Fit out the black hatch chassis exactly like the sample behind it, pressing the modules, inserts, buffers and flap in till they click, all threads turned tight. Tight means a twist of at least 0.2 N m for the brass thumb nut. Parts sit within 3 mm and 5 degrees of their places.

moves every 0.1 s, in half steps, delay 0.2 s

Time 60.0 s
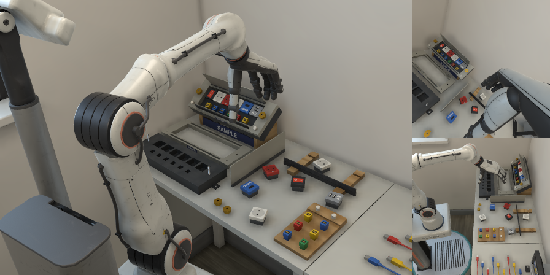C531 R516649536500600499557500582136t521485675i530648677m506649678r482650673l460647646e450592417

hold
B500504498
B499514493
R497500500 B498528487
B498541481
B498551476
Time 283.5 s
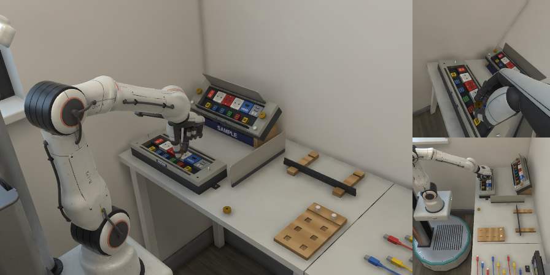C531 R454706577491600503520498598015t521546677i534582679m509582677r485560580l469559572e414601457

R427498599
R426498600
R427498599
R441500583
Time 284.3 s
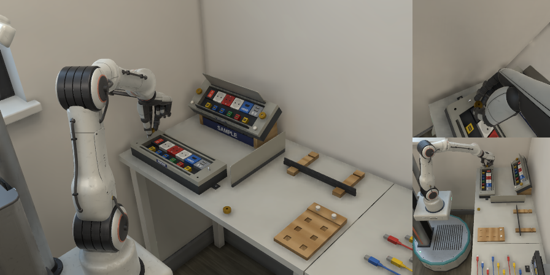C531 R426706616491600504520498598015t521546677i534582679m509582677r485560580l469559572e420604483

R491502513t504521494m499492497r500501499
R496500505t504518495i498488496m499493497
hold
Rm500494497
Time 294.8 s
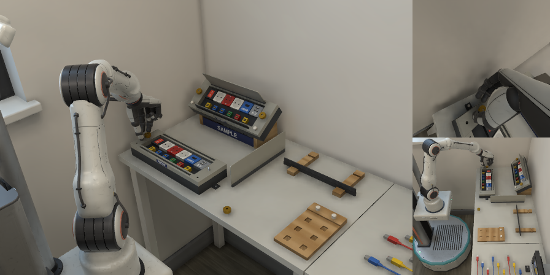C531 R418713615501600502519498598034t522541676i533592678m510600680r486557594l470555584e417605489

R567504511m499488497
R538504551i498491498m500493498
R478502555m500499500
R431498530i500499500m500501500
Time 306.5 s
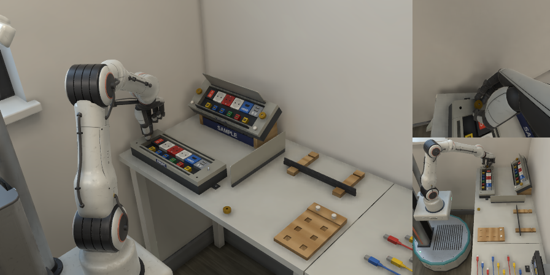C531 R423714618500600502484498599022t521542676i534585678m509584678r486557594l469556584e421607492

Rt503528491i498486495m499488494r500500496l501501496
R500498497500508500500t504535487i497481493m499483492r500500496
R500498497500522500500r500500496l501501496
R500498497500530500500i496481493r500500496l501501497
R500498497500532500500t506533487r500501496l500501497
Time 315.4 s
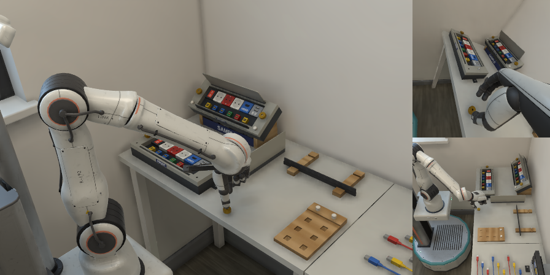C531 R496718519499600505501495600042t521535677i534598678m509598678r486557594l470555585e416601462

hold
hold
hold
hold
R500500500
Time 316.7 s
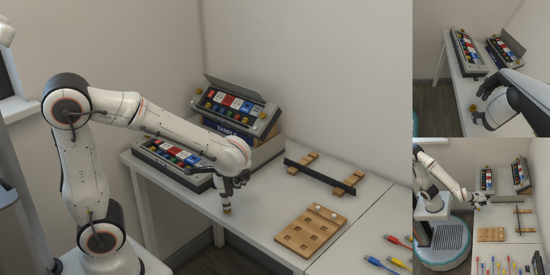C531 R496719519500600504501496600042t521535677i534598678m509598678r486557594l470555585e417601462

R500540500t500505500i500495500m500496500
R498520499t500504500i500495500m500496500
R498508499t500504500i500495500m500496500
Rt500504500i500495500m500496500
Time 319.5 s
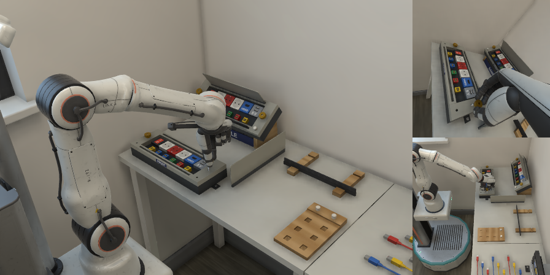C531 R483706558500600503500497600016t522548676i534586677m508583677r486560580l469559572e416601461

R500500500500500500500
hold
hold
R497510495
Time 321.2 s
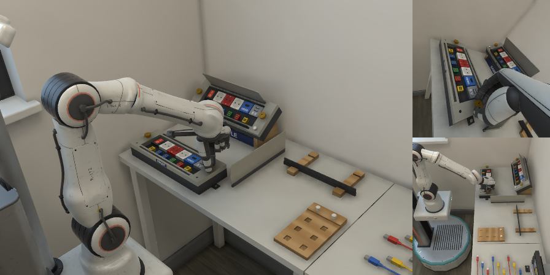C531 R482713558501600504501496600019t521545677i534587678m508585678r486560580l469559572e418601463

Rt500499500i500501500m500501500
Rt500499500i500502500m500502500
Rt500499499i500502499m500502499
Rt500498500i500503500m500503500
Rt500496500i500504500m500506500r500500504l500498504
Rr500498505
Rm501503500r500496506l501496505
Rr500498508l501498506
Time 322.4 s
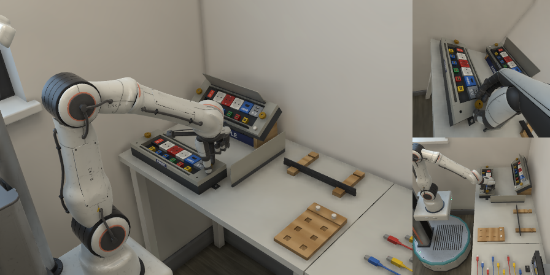C531 R482714558500600503501497600029t521541676i534591678m509592677r486557591l469555582e419601463

R512500532r500500501
R456498517l500500501
R431498485
R451500444t511511499
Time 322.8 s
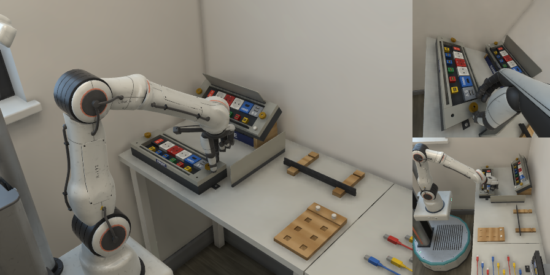C531 R480714562500600501499499600041t513530677i534592678m509592677r486557593l470555584e422601466

R507500437t507510499
R563498462t501502500
R574502506t499499500
R544504549497502500500m499488497
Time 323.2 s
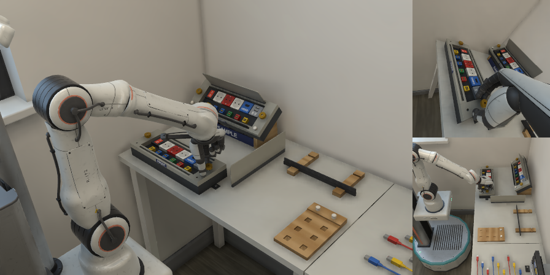C531 R484713554500600503499497600035t523543676i536600679m510596679r486557593l470555585e417601462

R490502557i498492499m499498500
R436498531i499498500
R425496485m500501500
R449498443t511509500
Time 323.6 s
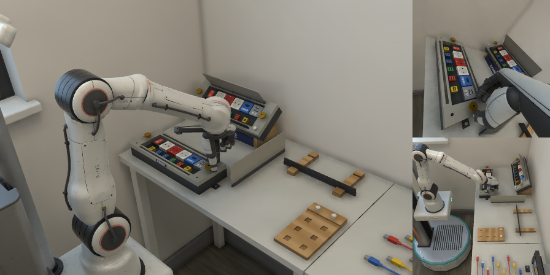C531 R483714562500600501500499600038t512533677i533592678m508591678r486557593l470555585e422601466

R508500438t506508499
R563500464t501502500m500501500
R574502506t499500500m499492498
R544502549i499496499m499488497
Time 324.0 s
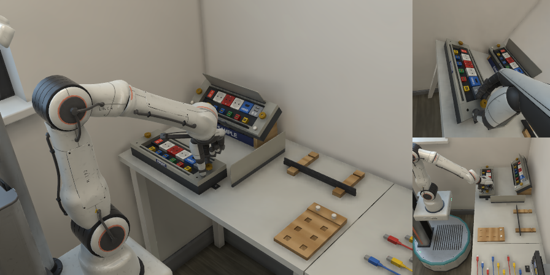C531 R482713554500600503500497600036t523542676i534596679m510601680r486557593l470555585e417601462

R491502556i499492498m500497499
R437500533i500498500m500501500
R425496485t502501500i501500500
R449498443t511508499i500501500
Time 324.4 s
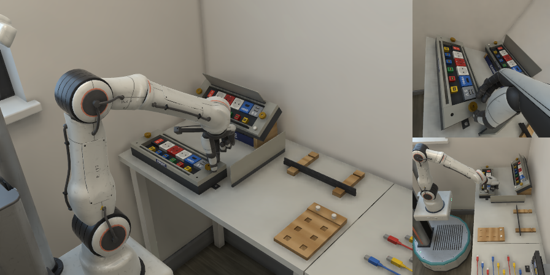C531 R481714562500600501500499600040t512531677i534591678m509592677r486557593l470555585e422601466

R508500438t508509499
R561500463t501502500
R571502506m499491498
R544504549t498499500m499488497
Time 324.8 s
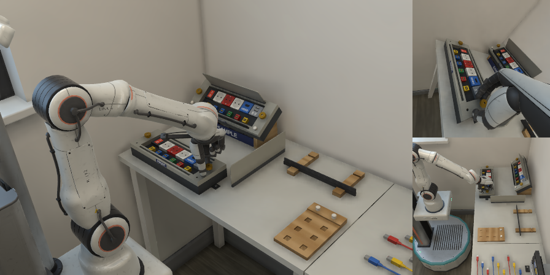C531 R482713554500600503500497600036t523542676i535596679m509601680r486557593l470555585e417601462

R493502557i498492499m500497499
R438498531i500498500m500501500
R425496485
R449498443t511509500i500501500
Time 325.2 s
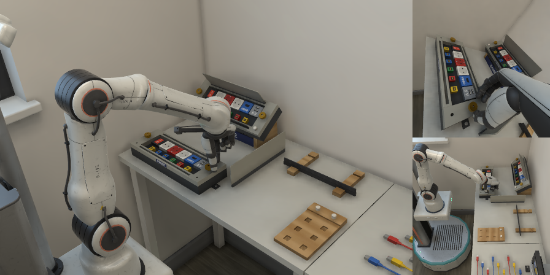C531 R481714562500600501500499600040t512531677i534591678m509592677r486557593l470555585e422601466

R507500437t507509499
R561500463t501502500
R574502506t499499500m500491498
R544504549i499496499m500488497
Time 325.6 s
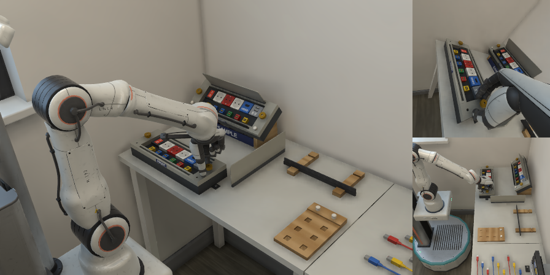C531 R484713554500600503500497600035t522542677i535600679m509597679r486557593l470555585e417601462

R491502559i498491498m500497499
R437498533i500498500m500501500
R427496487
R449498443t511509499
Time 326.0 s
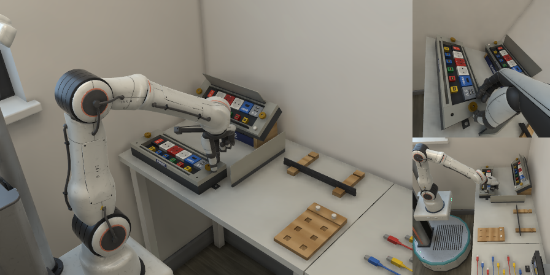C531 R481714562500600501500499600040t512530677i533591678m509592678r486557593l470555585e422601466

R500500436t507510499
R541500465t501502500
R549504487m499491498
R529504491m498486497
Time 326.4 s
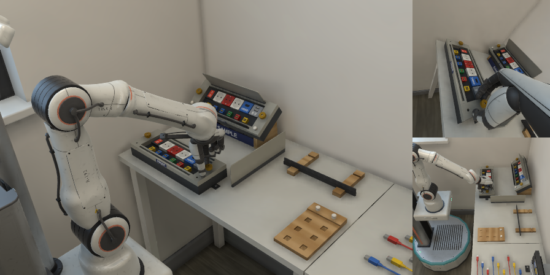C531 R480713554501600503500497600034t523542676i534592678m510603681r486557593l470555585e416601461

Rt499499500m499488497
Ri497490498m500491497
Ri497487497m500493497
R502502491i497485497
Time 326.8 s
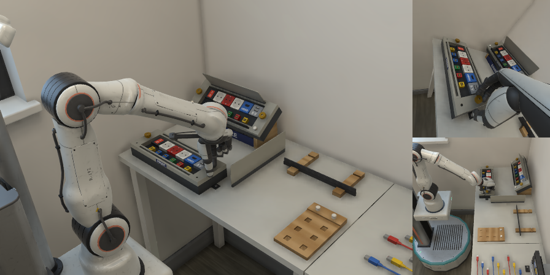C531 R484714554500600502500498600035t521541677i535602680m509592678r486557593l470555585e418601463

Ri497483496
R509502492i496482496
R522502493i496480495
R526500512i496478495m501499499
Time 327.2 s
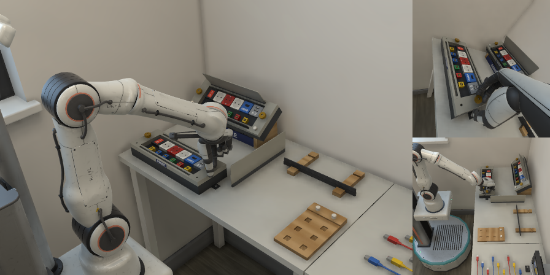C531 R484714554499600502500498600033t521541677i535601679m508589677r486557593l470555585e419601463

R516502546i497477494m501504501
R481500552i498482495m500505502
R435498529i500499500
R427496487i502511504
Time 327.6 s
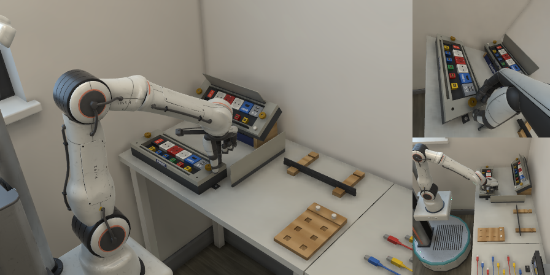C531 R486714562499600501500499600024t520540677i531579674m509590677r486557593l470555585e423602467

R452498442t511509500i502513504
R507500437t507509499
R561500466t501502499
R573504508t499500500
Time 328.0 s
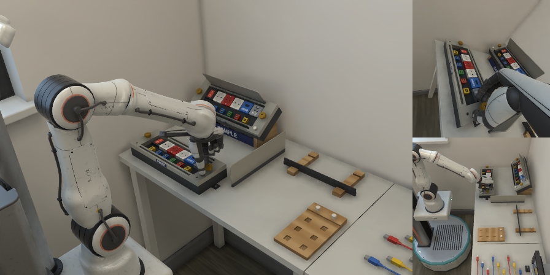C531 R478713554501600503500497600033t522541677i533591678m510601680r486557593l470555585e415601460

R547504549i499497499m499488496
R491500556t499499500i499493498m500498499
R436498531i500499500
R425496485t502501500
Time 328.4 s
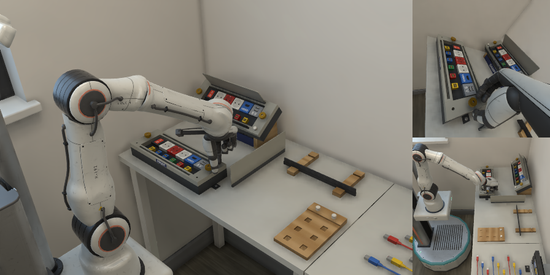C531 R485714563500600501500499600033t515537677i534591678m509591677r486557593l470555585e424602468

R452498442t512509500m500501501
R507500437t507509499
R561500463t501502500
R573504508t499500500m499491497
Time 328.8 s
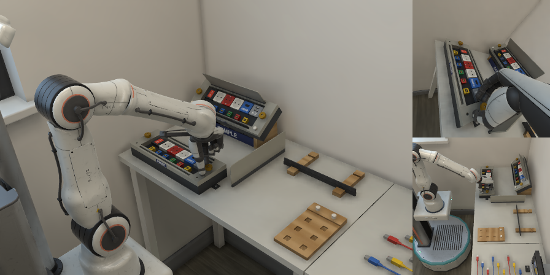C531 R479713554501600503500497600035t523542677i534592678m510603681r486557593l470555585e415601460

R547504549m499488496
R491500556i498492498m500497499
R436498531i500498499m500500501
R424498487i500501500m500502501
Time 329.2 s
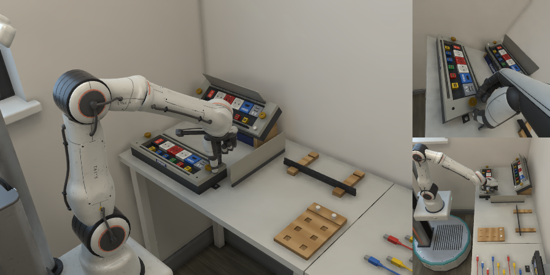C531 R486714562499600501500499600030t520540677i534592678m509591677r486557593l470555585e424602467

R451500444t511508499i500501500
R508500438t507509499
R561498463t501502500
R571502506t499500500m500491497
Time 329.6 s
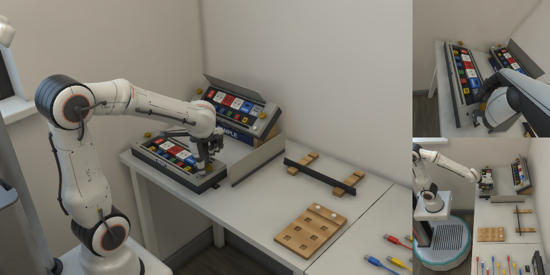C531 R480713554501600503500497600034t523542676i533592678m509603681r486557593l470555585e415601460

R547502549m500488496
R493502557t499499500i498492499m500497499
R437500533i500498500m500500501
R425498485m500502501
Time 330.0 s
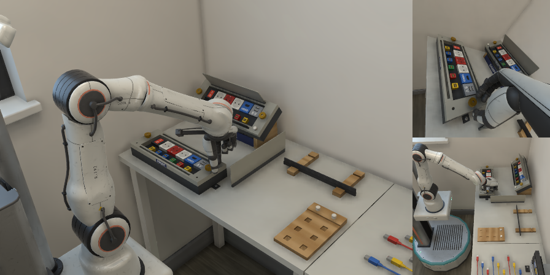C531 R486714562499600501500499600030t520540677i533592678m509591677r486557593l470555585e424602468

R449500443t512508500i500501500
R506500439t509509499
R561498463t502502500
R574502506t499500500m499491498
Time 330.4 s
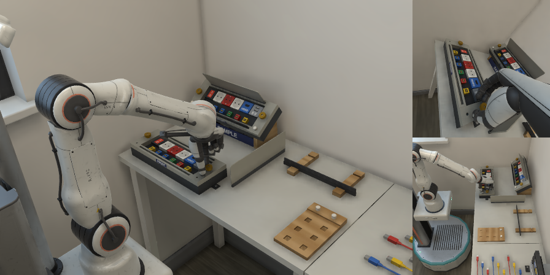C531 R478714554500600503500497600034t523541677i533592678m510600680r486557593l470555585e415601460

R546502548t498499500m499488496
R493500557i498492499m500497499
R437498533i500498500m500501500
R427498487
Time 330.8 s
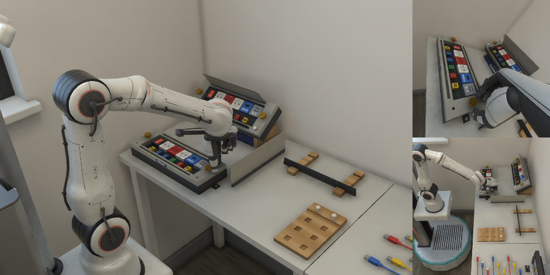C531 R486714562499600501500499600031t520540677i533592678m509591677r486557593l470555585e424602467

R451500444t512509500
R498500438t508509499
R541500465t501502500
R550502485t499499500m499492498
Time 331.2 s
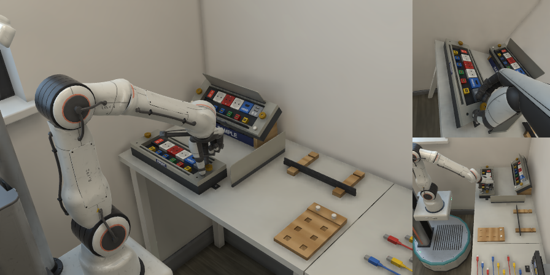C531 R477714554501600503500497600033t523542677i534591678m510600680r486557593l470555585e414601460

R532502491m498486497
Ri498496499m499486496
Ri497491498m500488496
Ri496490498m500488496
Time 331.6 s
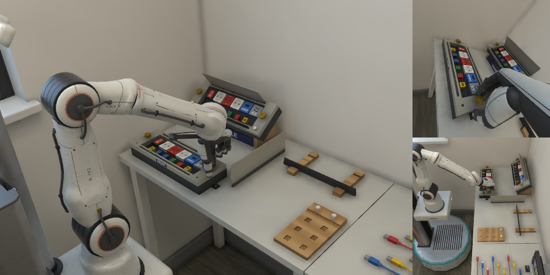C531 R483714554499600502499498600036t522541677i536599680m509597679r486557593l470555585e418601463

R503500503t499504500i497492498m500495498
R496502520i497493499m500497499
R495502524t500504500i498495499
Rt500504500
Rt501504498i500497499m500498499
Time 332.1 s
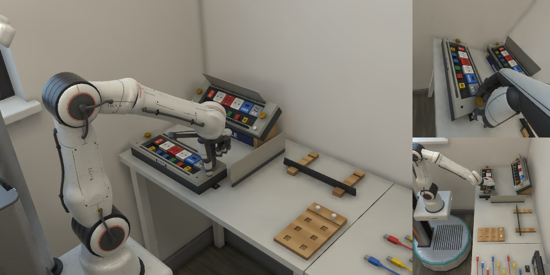C531 R483714557500600502500498600028t521544677i534593678m509593678r486557593l470555585e419601464

R497498500t503519494i499491497m500491496r500500497l501501497
Rt505532488i498484495m499485494r500500496l501501496
Rt506539485i498484495m499485494r500500496
Rt508535486r500500496l501501496
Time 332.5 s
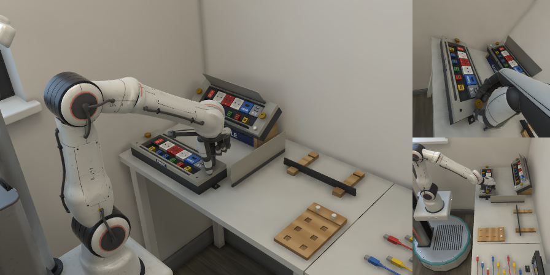C531 R483714557501600501500499600018t517547675i533588677m508585675r486557591l470556582e419601464

Ri498484495m500490496r500500496
R496498502502508501500r500501496l501501497
R496498502502524501500r500501496l500501497
R496498502500536500500r499501496l500501497
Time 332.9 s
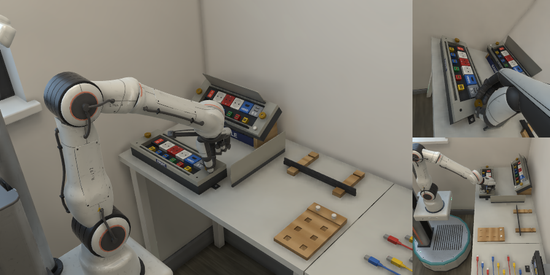C531 R483714557500600502501498600014t517550675i534587677m508583674r486557587l470557578e419601463

R496498502500540500500
R496498502500538500500r499501497l500501497
R496498502501536498500
R496498502501534498500t513531488r500502498l500501498
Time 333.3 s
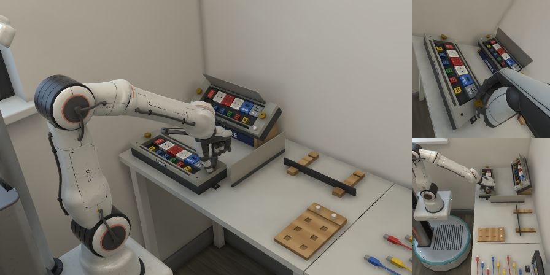C531 R482714557500600501530499595012t513552674i534585677m508584675r486558582l469558574e414601459

R497498503500532500500
R497498503500528500500t516530488r500502499
R497496503500522497500
R497496503500512497500
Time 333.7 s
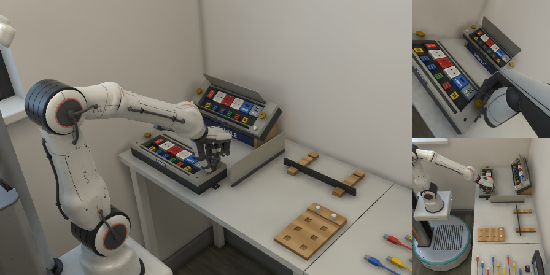C531 R482715557500600501550499587011t511552673i534585677m508583674r486560580l469559572e412602456

Rt518530488i496485494m500489495
hold
hold
R499498502500490500500t511517495i498492497m500494497
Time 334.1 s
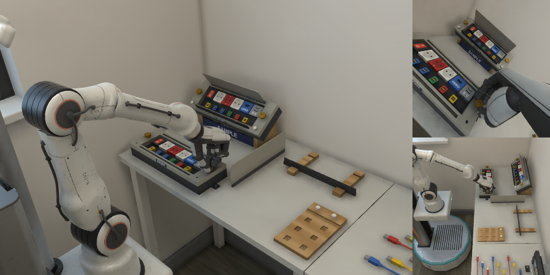C531 R482715557501600501556498583011t511552674i534585676m509583675r486561580l469560572e411602455

R499498502500480500500t501502500i500499500m500499500
R499498502500476500500t500499500i500501500m500501500
R499498502500476500500t500499499i500501500m500502500
R497498500500472503500t500499499i500502500m500503500
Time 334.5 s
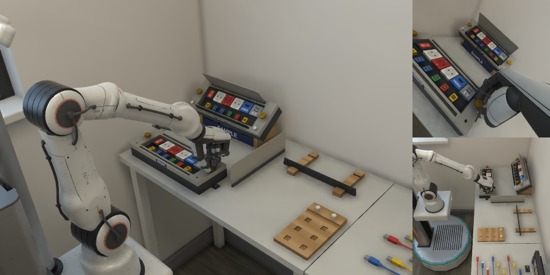C531 R482714557502600501547498588014t511550674i534586677m508584675r486561580l469560572e412601456

R498498499502466501500t500499500i500503500m500502500
R501498498502462501500i500502500m500502500
R501498498502472501500i500499500
R502498501500488500500i500499500
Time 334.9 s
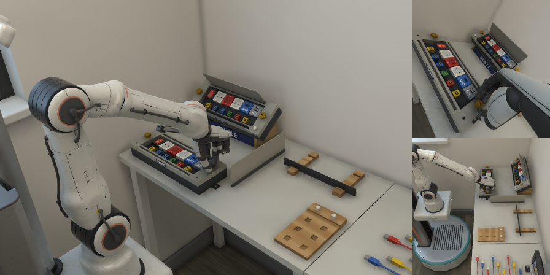C531 R482714558501600502525498597020t511547674i534589677m508587675r486561580l469560572e415601460

Rt501500499m500499500
Rm500498500
R500500497t505499501i499503501m500505503r500499503l500499503
R500500497502488501500t510495503i499499501m500500503r500496514l501496512
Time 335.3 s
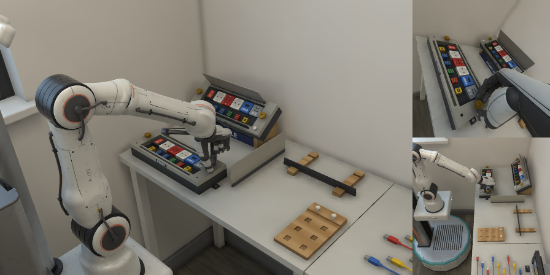C531 R482714558501600502516498599020t511546674i534588677m508588675r486561580l469560572e416601461

R501500498500472500500t509495503l501496512
R503500500500474500500i500496500m500495500r500499509
Ri500496500m500495499
R498500499502498501500i500496500m500495500
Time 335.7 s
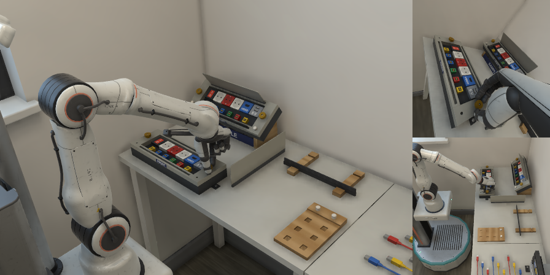C531 R482714558501600502503498600024t521542676i533587678m508588678r486557593l469555584e419601463

Ri500501500m500496500
Rt500506499i500498499m500499499r500500499l501500499
Rt502519495i499493497m500494496r500500496l501501497
Rt503531489i498486495m500487493r500500496l501501496
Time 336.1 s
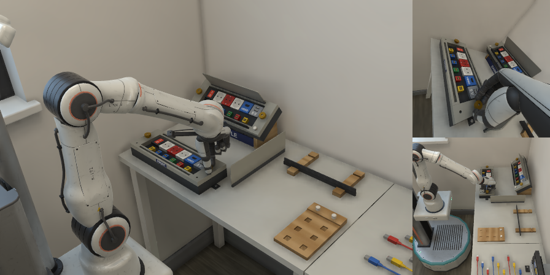C531 R482714558500600502500498600021t521542677i534585678m508584678r486557594l470555585e419601464

Rt503531489i497485495m499486493r500500496l501501496
R498500499500510500500t503525491i497488496m499488494r500500496l501501496
R498498499500526500500t503529490i497486495m499486494r500500496
R500498500500536500500t505532488i497484494m500485493r500501496l500501497
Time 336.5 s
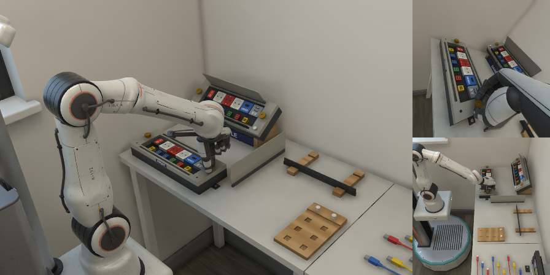C531 R482714558500600502502498600015t521547676i534583677m508583677r486557589l470556580e418601463

R500500500500538500500t506534486i497483493m500484492r500501496l500501497
R500500500498536499500r499501496l500501497
R500500497498536499500t507527490i497488496m499486494r499501496l500501497
R501498498501534498500t507522493i497491497m499487495l500501497
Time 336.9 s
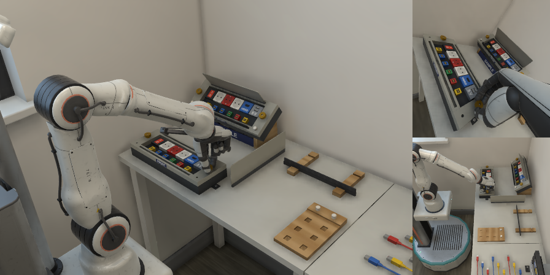C531 R482714558500600501531499595014t518548675i534582677m509584677r486558583l470558575e414601459

R501500498501532498500t508524492i497489496m499485494r500502498l500501498
R501500498498530499500t509528490i497487495m500483492r500502498
R501500498498522499500t510532488i497485494m499482491
R501498498500510500500t511533487i496484494m499481491r499502499
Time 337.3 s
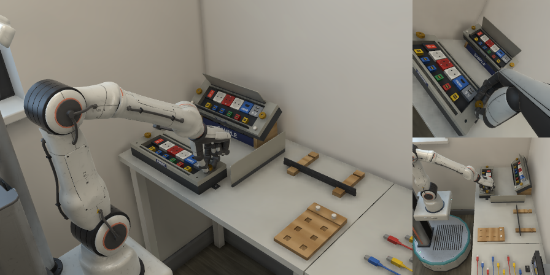C531 R482714558501600501552498585015t517548675i534582677m509585678r486560580l469559573e411602455

hold
Rt512533487
hold
R501500498500496500500t506517495i498491497m500491496
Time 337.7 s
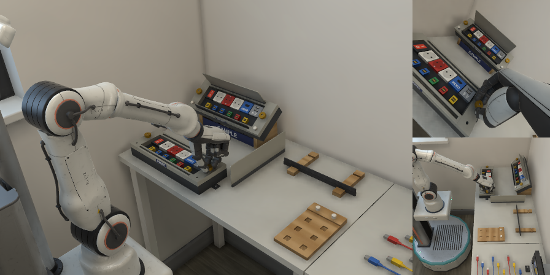C531 R482714558501600501556498583014t517548675i534583677m508583677r485561579l469560572e411602455

R501500498500484500500t499500500i500499500m500500501
R501500498500478500500t500499500i500501500m500501500
R500500497500478500500t500499500i500501500m500502500
R500500497500474500500t500499499i500502499m500502499
